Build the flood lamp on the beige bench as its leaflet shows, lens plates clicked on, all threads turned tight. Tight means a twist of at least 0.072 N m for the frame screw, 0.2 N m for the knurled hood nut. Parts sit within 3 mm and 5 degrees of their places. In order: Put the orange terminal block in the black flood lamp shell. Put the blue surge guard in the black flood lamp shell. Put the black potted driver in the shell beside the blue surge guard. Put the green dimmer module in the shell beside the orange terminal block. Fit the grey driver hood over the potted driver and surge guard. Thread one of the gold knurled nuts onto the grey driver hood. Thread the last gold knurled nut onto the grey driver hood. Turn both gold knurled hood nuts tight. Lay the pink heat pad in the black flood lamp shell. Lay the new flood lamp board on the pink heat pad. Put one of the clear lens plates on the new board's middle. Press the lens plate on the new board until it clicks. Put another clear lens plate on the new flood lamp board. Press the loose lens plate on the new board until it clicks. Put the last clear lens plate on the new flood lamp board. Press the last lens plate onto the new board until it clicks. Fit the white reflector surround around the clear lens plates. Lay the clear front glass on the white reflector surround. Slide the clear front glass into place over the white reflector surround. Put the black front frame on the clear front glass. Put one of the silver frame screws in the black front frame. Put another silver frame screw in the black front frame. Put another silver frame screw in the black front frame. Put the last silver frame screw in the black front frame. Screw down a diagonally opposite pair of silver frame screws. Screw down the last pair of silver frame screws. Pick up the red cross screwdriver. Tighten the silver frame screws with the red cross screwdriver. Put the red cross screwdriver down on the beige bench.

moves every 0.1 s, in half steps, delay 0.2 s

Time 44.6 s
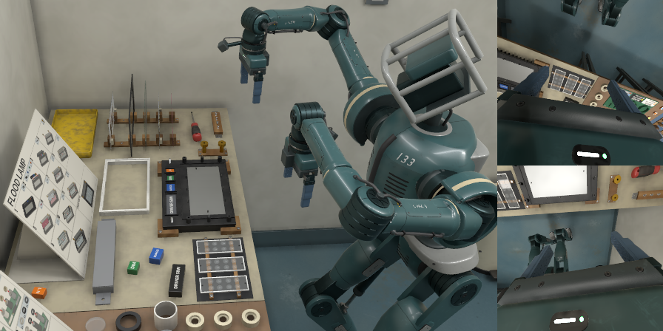C537 R512707609501600500471501596110e572666652 L542726522500600500528500404110e565681451

hold
R500506500 L500506500
R500518500e500518500 L500518500e500518500
R500530500e500532500 L500530500e500532500
R500532500e501534498 L500532500e500534500
R500520500e501520498 L500520500e500520500
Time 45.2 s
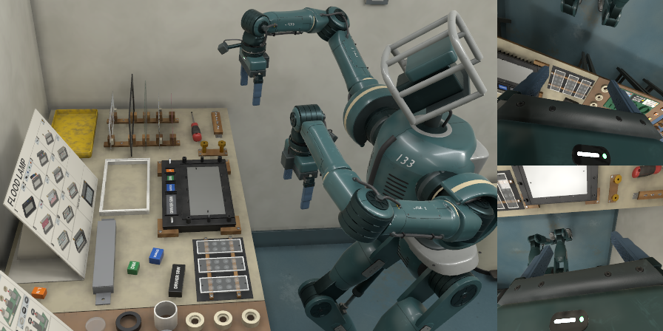C537 R512711609501600500471501596110e572670652 L542730522500600500529500404110e565685451

hold
R500500500
hold
hold
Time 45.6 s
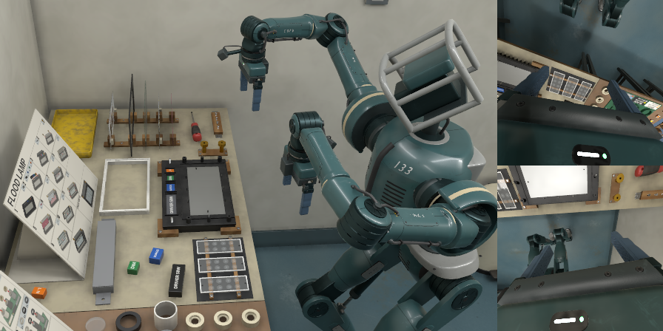C537 R512713609501600500471501596110e572672652 L542732522500600500528500404110e565687451

hold
B505497494
B514492484
B525485472
B535478461
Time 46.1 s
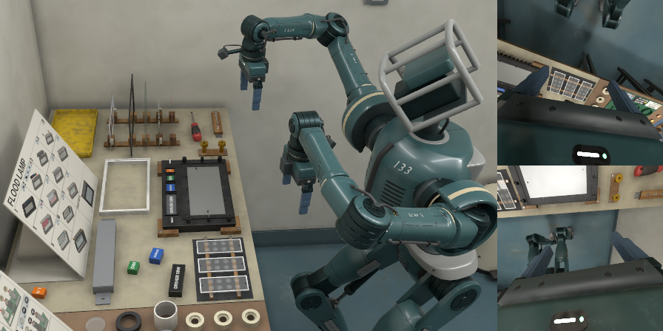C537 R512712611501600500473500596110e572672653 L539732524500600500527500404110e561687452

B544473451
B550469444
B554465439
B556463435
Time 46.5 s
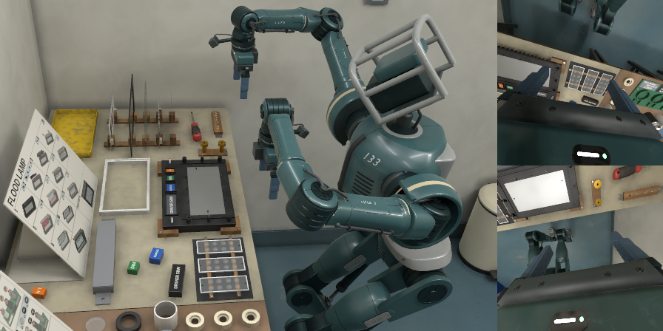C537 R503713632501600499486501599110e568672665 L519732541500600500514500401110e531687467

B557463434
B556464435
B553465439
B549468444
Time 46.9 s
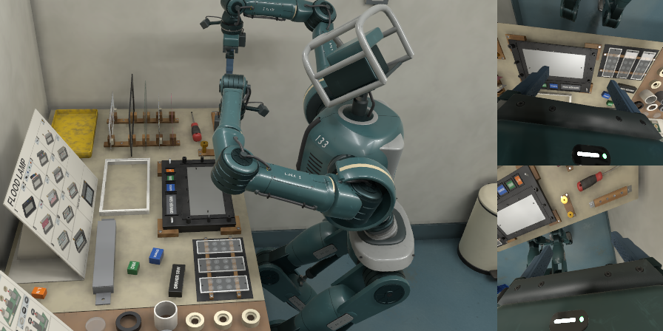C537 R495713663501600499505501600110e566672683 L494733571501600500495500400110e493687496

B542473451
B534479461
B525485472
B515492484
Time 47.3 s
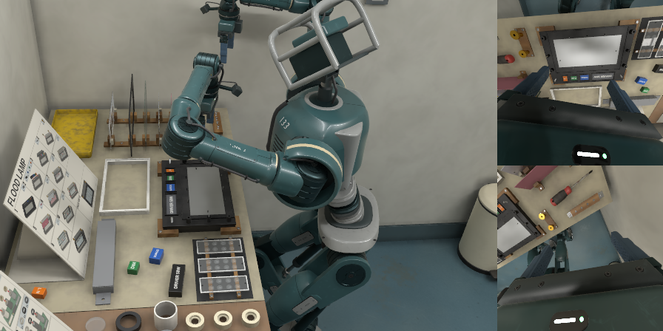C537 R494713687501600499519501598110e567672697 L479733597501600500480500402110e467687522

hold
hold
hold
hold
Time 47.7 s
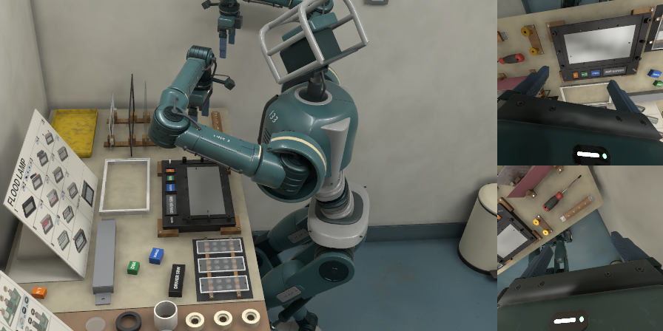C537 R494713691501600499522501598110e567672700 L477732601500600500478500403110e462687528

hold
hold
L490506483502488501460
L478512463506476502460
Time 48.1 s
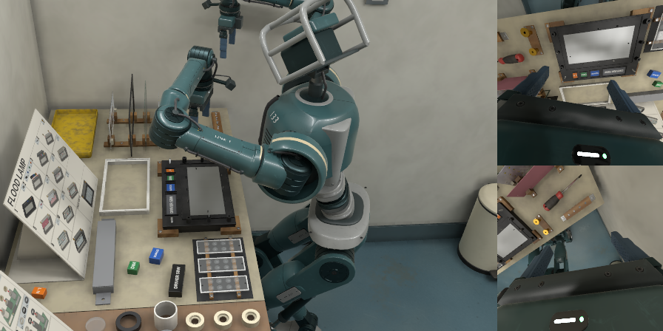C537 R494713692501600499522501598110e567672700 L477732601500600500478500403110e463687528

L465522437510460503460
L455526420512448503460
L447530410514442504460
L446530405513440505468
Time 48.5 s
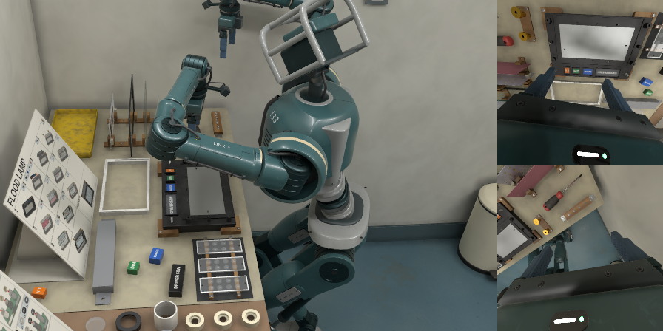C537 R494713692501600499522501598110e567672700 L470736590498600506504506400080e462690512

L446530405513440505500
L444530405514440504500e539526388
L442532404514440504500e548524393
L444530405514440504500
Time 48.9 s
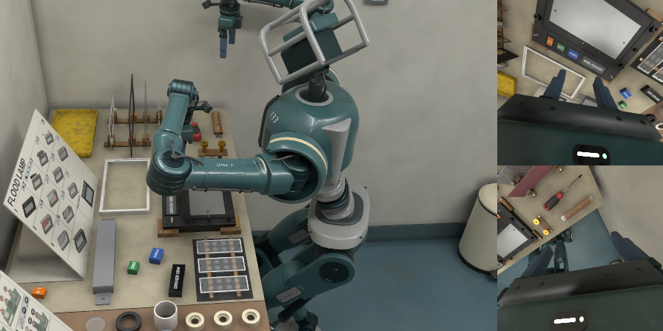C537 R494713692501600499522501598110e567672700 L459743570491599513545516412048e468696488

L446530405513440505500
L444530403514438504500
L444530403516440502500
L444530403518440501500
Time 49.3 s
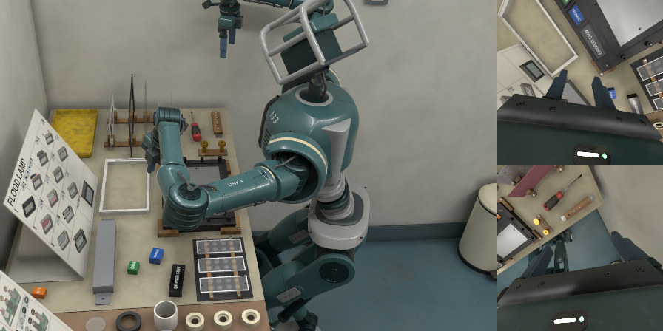C537 R494713692501600499522501598110e567672700 L446750548480596517580526446048e480703469

L444530405521442499500
L444530405523442498500
L446530405526444496500
L444530405526446494500
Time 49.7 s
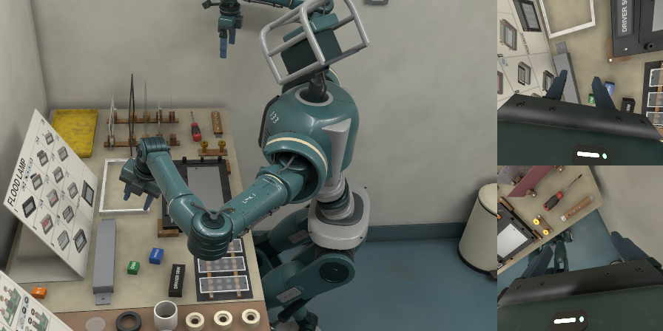C537 R494713692501600499522501598110e567672700 L436756530474594522594530483048e494709456

L444528405528446495500
L446528405528444495500
L446528405528444495500
L444530405530446495500
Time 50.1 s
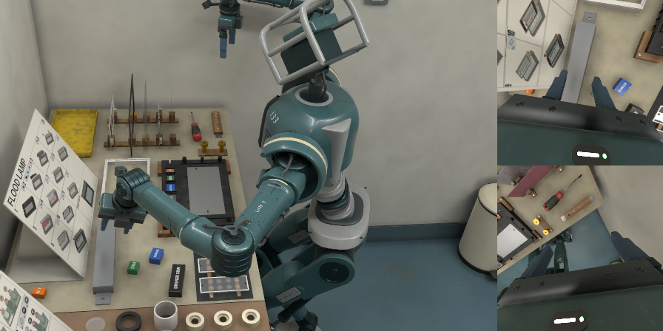C537 R494713692501600499522501598110e567672700 L425762510467590528593525526048e504712451

L444530405530446495500
L444530403528446495500
L439528408528446495500
L430530418526450496500e473502509
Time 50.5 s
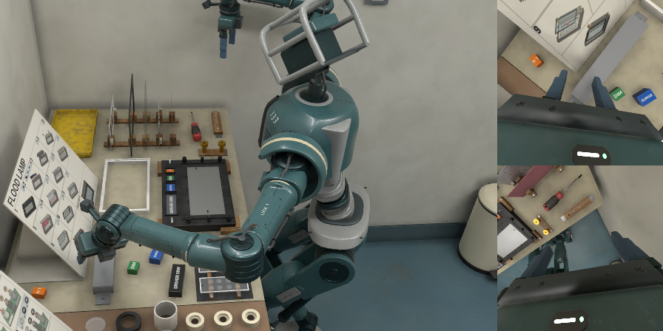C537 R494713692501600499522501598110e567672700 L412769488458585533572510568048e507713449

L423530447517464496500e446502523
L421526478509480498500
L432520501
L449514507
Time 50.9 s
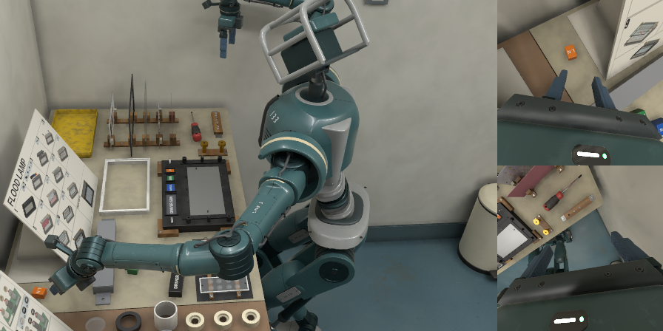C537 R494713692501600499522501598110e567672700 L398774478453582532556500583048e498714454

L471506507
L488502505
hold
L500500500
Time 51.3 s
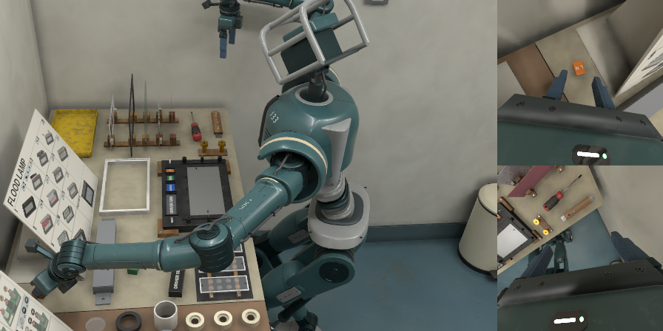C537 R494713692501600499522501598110e567672700 L391776479452582532555500583048e491716458

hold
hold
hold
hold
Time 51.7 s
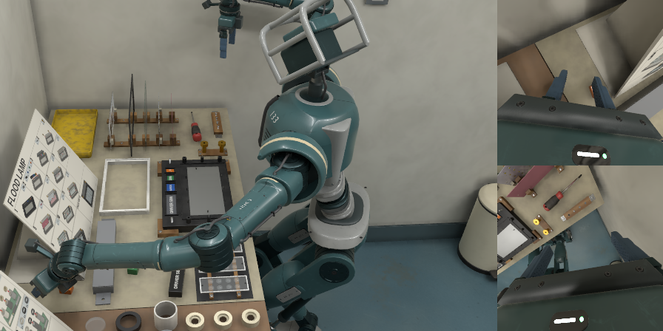C537 R494713692501600499522501598110e567672700 L391776479452582532555500583048e491716458

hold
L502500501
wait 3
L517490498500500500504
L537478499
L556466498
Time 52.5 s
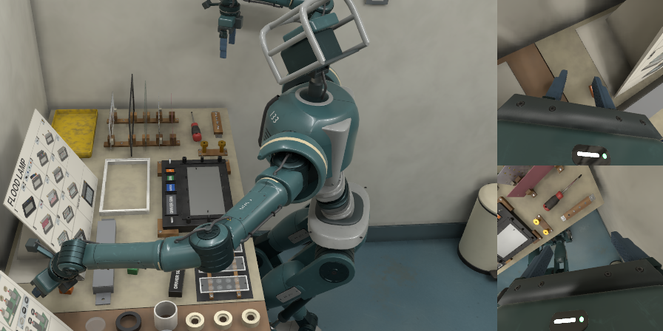C537 R494713692501600499522501598110e567672700 L391776479452582532555500583048e493715457

L566460499502498499500
L571460496505492495500
L569462495509482488500
L557472496516464477500
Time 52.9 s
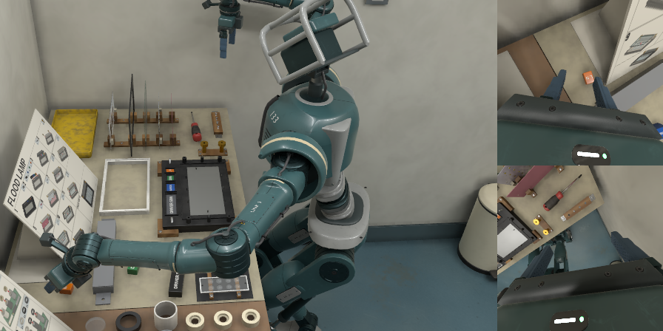C537 R494713692501600499522501598110e567672700 L405768478452582531553499585052e506713450

L540484496525448467500
L526496494531434460500
L516498494534428457500
L514500495534424455500
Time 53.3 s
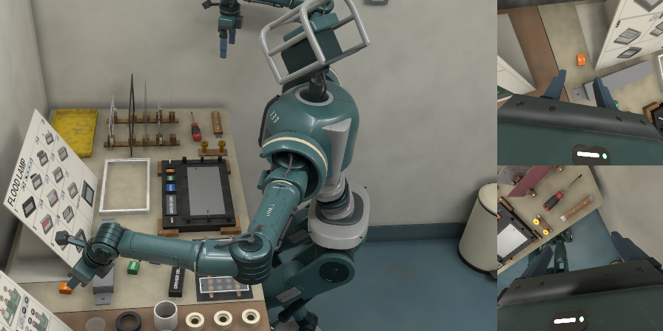C537 R494713692501600499522501598110e567672700 L414764478458586530526480594052e512712448

L514502495532422457500
L512502493530420456500
L512502495528420456500
L514502495524420457500
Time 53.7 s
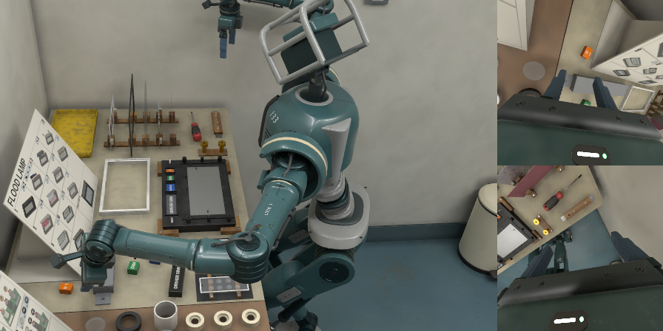C537 R494713692501600499522501598110e567672700 L417764476470591530457459581052e509712449

L514502493522420456500
L514500495520420456500
Re500500500 L511502497518420455500e479492509
L502506501516420455500
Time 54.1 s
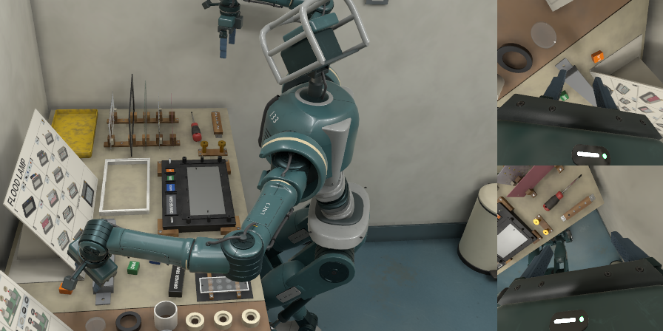C537 R494713692501600499522501598110e567672700 L420764475480593531415468542052e506712450

L488512505514426460500
L467526516510448470500
L444534525505470483500
L434536531502486492500
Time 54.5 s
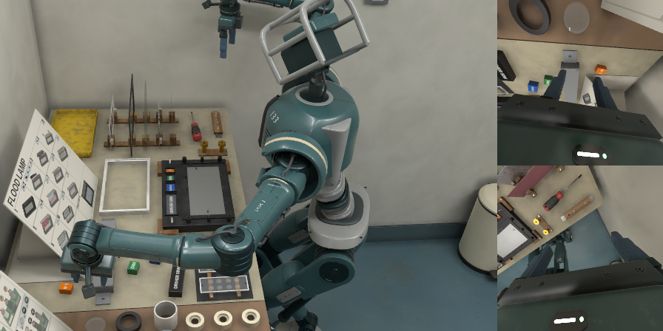C537 R494713692501600499522501598110e567672700 L419766475491594533401494488052e498711454

L439534528
L449528522
L461522517
L477512510
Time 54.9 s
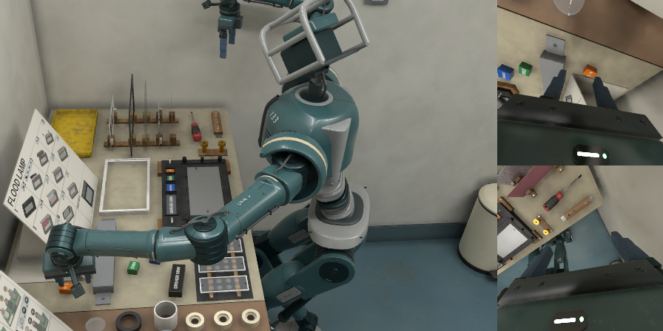C537 R494713692501600499522501598110e567672700 L407773481493594534402501479052e484713463

L489504503
hold
hold
hold
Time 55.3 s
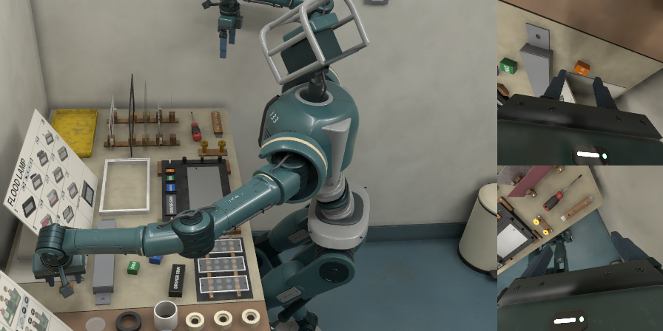C537 R494713692501600499522501598110e567672700 L402775483493594534402500479052e481714466

L495520505
L491538510
L490546514
L493538513
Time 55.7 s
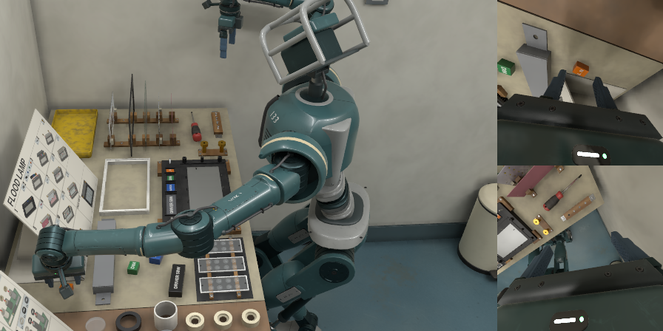C537 R494713692501600499522501598110e567672700 L401779484493594534402500479052e480716468

L497524510
hold
L500502500
hold
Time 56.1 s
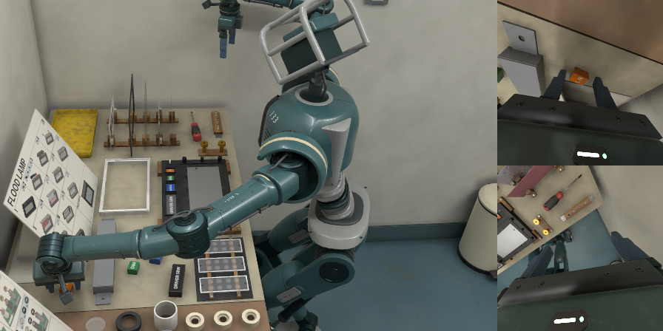C537 R494713692501600499522501598110e567672700 L401785486493594534402500479052e479718469

L500500500500500500466
hold
hold
hold
hold
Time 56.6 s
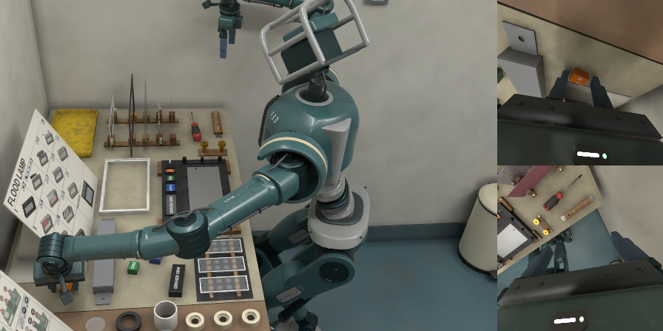C537 R494713692501600499522501598110e567672700 L401785486493594534402500479034e479718469

hold
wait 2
L502482494
L506464485
L519450476
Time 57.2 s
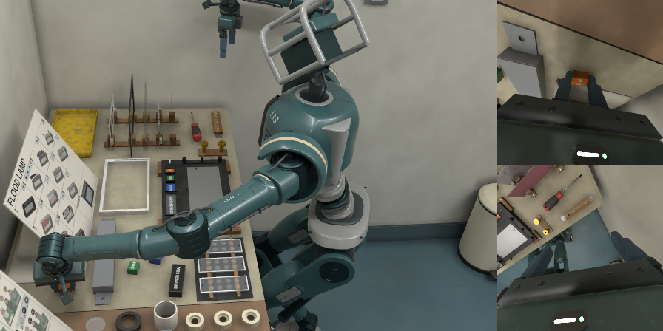C537 R494713692501600499522501598110e567672700 L401784486493594534402500479029e479718469

L534448474500502500500
L543456476
L547464487499506502500
L537468510495516503500
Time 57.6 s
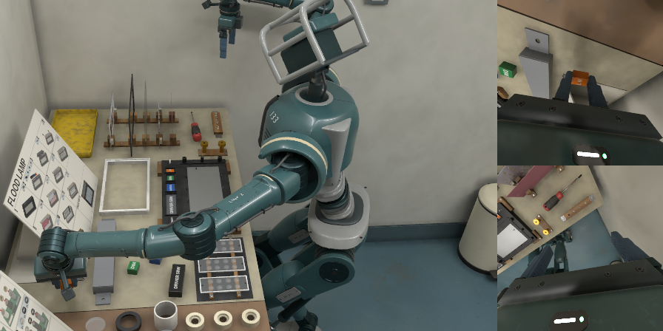C537 R494713692501600499522501598110e567672700 L405775481492594533402499479029e486713462

L526470536492530506500
Re500500500 L524478566487546509500e502484499
L529490586485560511500
L533494595482568512500
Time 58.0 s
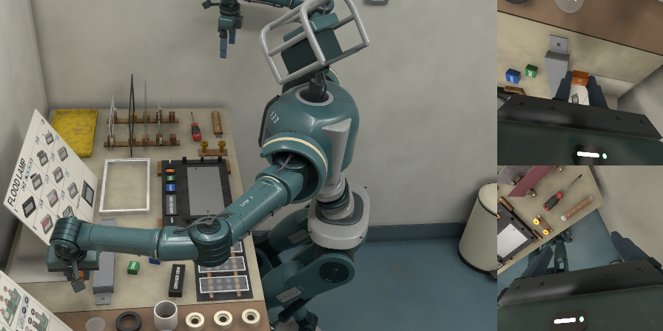C537 R494713692501600499522501598110e567672700 L412768485494595531400495494029e491711458

L534496600482570514500
L534496600482570514500
L534496600482570512500
L534496600483572510500
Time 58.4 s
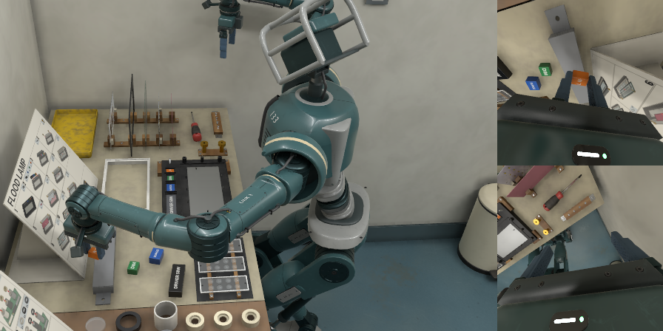C537 R494713692501600499522501598110e567672700 L419767505497598520410489543029e488709461

L534496602483572508500e456484542
L534498602484572504500
L534500600484572500500
L536500600485572496500
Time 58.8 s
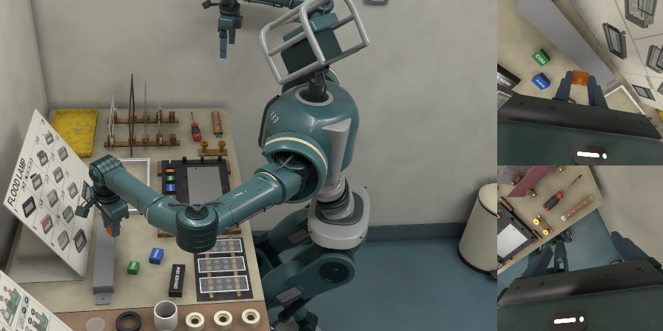C537 R494713692501600499522501598110e567672700 L426766526498600509444492583029e479707469

L534500600485572496500
L534500600485572496500
L532500599485572496500e453486595
L532500599487572495500e460484597
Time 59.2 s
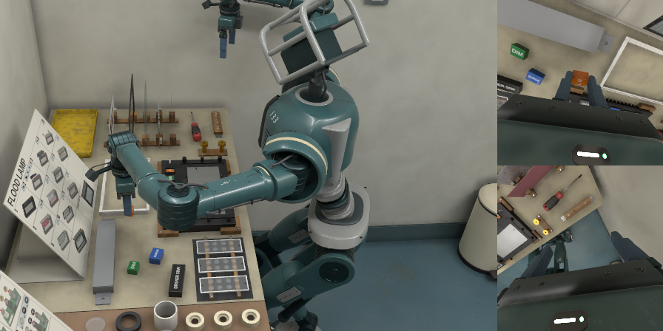C537 R494713692501600499522501598110e567672700 L433766547502600497494503600029e468705485

L532500599487572493500e465492604
L534500600487572488500e471498610
L536498600488570484500
L536500600489570481500
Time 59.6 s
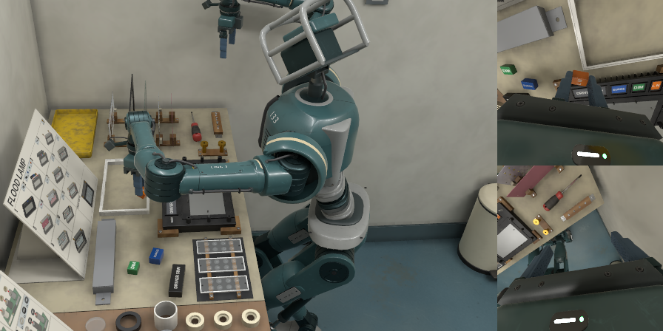C537 R494713692501600499522501598110e567672700 L441766570503599484551512585029e460703506

L534498602489570481500
L534500602487570480500
L534500600489570481500
L532506593489566481500
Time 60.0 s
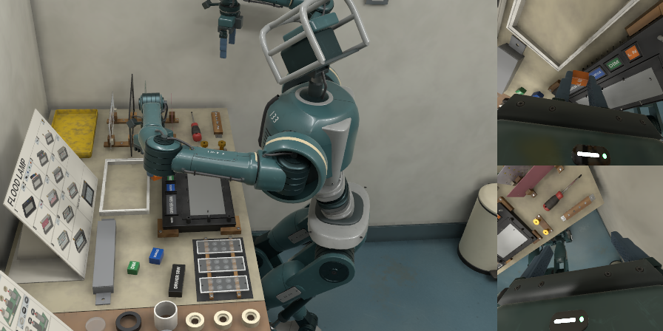C537 R494713692501600499522501598110e567672700 L447766588506597475583509554029e459704532

L527514581489558485500
L516526552494536490500
L505534520499516498500
L499526502
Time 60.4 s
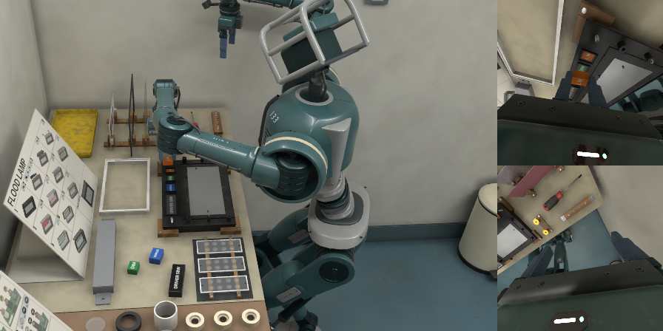C537 R494713692501600499522501598110e567672700 L454769608504593464599500511029e465708553

hold
L500502500
hold
hold
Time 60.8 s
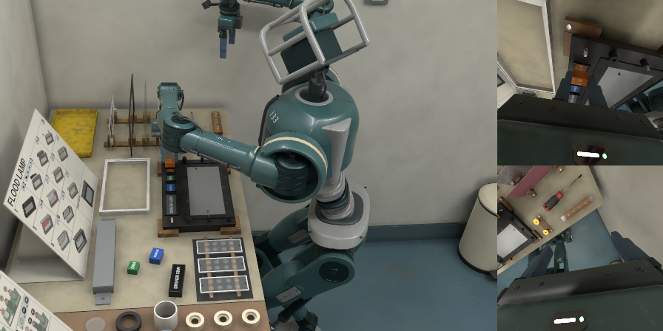C537 R494713692501600499522501598110e567672700 L454772608503593464600500510029e465709554

hold
L500506500499500498500
L499512498
L499514498
L501514498
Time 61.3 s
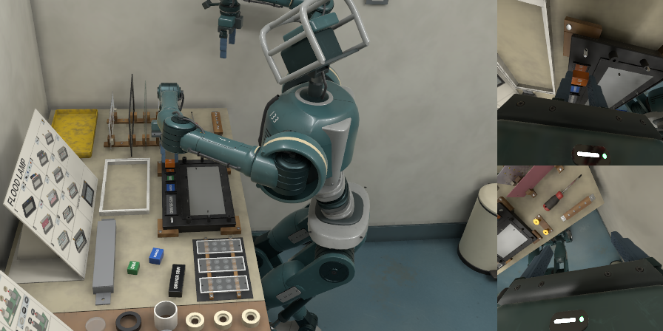C537 R494713692501600499522501598110e567672700 L454773608504593464600499510029e465710554

L500514500
L500512500
L500510500
L500510500
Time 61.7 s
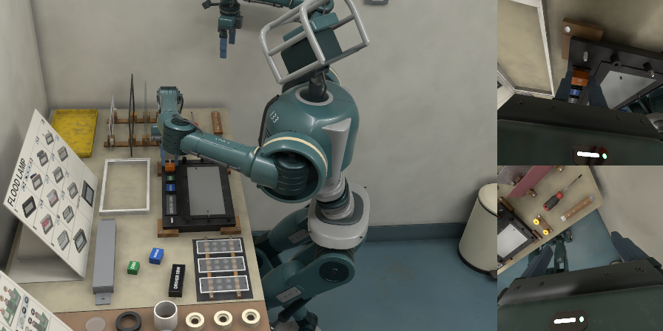C537 R494713692501600499522501598110e567672700 L454776607504593464600499510029e465712554

L500512500
hold
L500512500501500498500
hold
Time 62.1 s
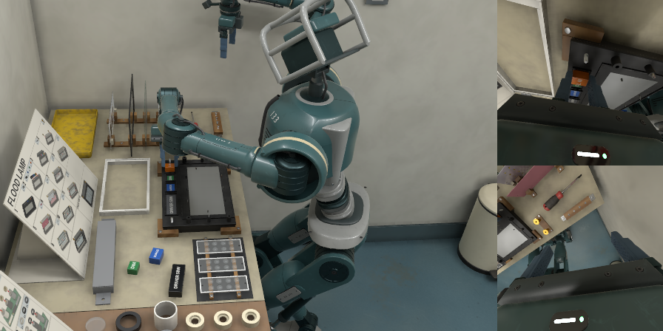C537 R494713692501600499522501598110e567672700 L454776607504593463600500510029e466712555

hold
L500510500
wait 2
L500502500
L500496500
L500490500
L502484501
hold
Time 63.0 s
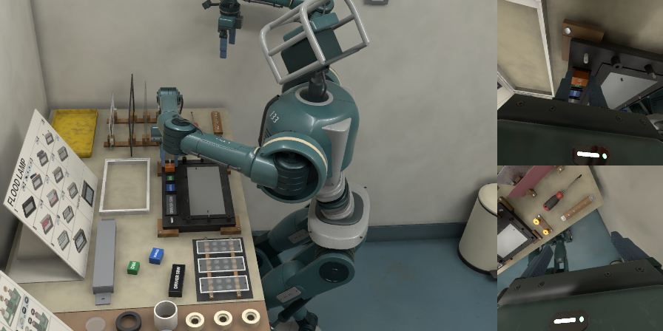C537 R494713692501600499522501598110e567672700 L453776607505593463600499510029e465711554

L500496500
hold
hold
hold
